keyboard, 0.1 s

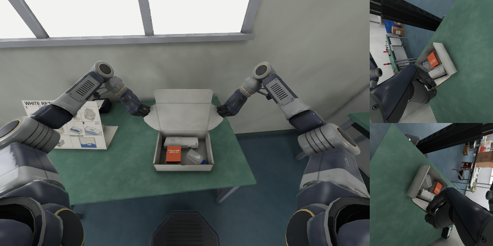R 202 440 475, -38 78 50, -41 35 -84, 9, tips 15 31 124, 21 53 125, 4 58 125, -13 58 122, -27 53 109. L -214 438 475, 39 78 50, -40 -34 85, 3, tips 16 -39 123, 21 -55 126, 4 -58 126, -12 -58 121, -28 -53 109. Base. Head 0 48. Camera 1453, 0 75 67, 100 0 0

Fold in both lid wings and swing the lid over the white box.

R> x9 thumb 1 6 -2 index 0 -4 -1 middle 1 -2 -1 L> x3
